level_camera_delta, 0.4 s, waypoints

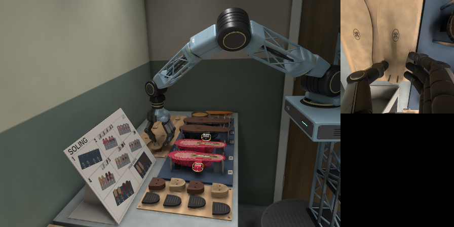R -84 562 1195, 0 100 0, 96 0 -27, 46, tips 0 -35 175, 30 37 178, 0 34 178, -30 31 178. Camera 604, -2 33 94, 100 6 0

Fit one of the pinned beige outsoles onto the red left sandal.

R517442492500488500485t500519495i500489498m500489497r500491498
